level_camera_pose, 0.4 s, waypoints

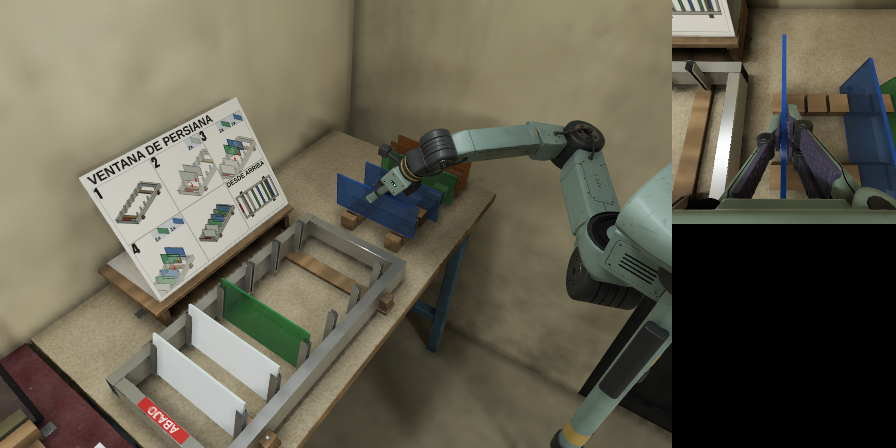R 109 759 962, -49 80 35, 59 0 81, 5. Camera 890, 1 67 75, 100 -2 0
R527690490451580535559500581005

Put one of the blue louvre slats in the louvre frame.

R522670483451580536559500581000
